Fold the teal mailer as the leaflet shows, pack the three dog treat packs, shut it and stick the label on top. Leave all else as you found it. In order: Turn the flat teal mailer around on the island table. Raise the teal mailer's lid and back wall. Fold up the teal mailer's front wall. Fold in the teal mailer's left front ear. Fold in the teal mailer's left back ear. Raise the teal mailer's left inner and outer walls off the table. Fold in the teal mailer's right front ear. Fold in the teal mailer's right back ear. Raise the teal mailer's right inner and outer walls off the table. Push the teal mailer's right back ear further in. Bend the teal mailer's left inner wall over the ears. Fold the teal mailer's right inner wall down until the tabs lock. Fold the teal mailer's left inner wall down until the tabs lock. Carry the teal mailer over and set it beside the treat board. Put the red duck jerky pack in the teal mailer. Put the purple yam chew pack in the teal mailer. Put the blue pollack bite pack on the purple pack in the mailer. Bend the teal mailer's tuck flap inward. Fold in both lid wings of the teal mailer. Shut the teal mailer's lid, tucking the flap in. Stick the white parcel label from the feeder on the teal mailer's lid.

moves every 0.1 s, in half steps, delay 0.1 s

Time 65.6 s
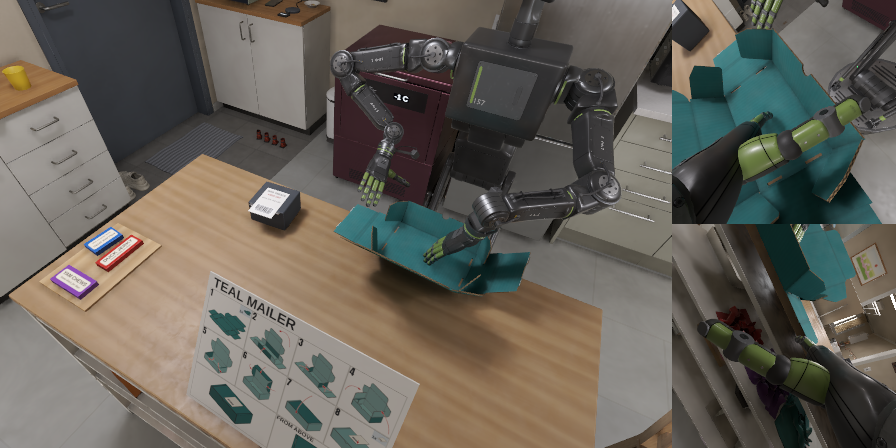C546 R537724503461591487488481402096t623519541i527643597m504655601r482645597l462623585e514643582 L595703413541590483577456454096t623481541i526357597m505345600r482355597l462377585e664651426

R474508443m500499501 Lm495514514
R481498457m500497503
R490496479
Rm500499501r500501499
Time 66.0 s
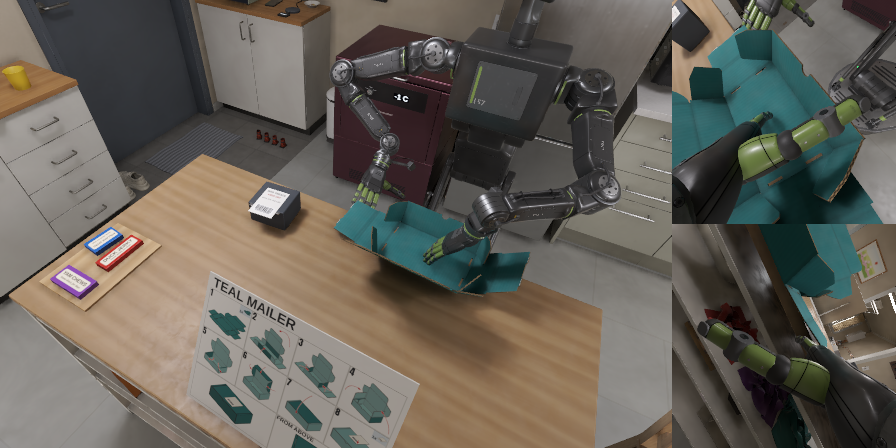C546 R533727493460591488487481403096t623519541i527643597m505653602r482644598l462623585e514649576 L595703413541590483577456454096t623481541i526357597m504345601r482355597l462377585e664651426

Rm499501499r500500501 Lm496513513
Rm498502498 Lm497513512
R495486497503500507500 Lm498512512
R487466495504500519500m497503497e494492490
